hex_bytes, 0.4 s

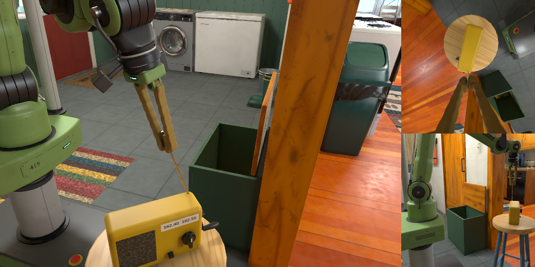R -59 273 477, 23 97 7, -77 13 62, 3. Camera 1141, 1 46 89, 100 -3 0

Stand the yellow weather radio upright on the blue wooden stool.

7FF8057B48008008008AA
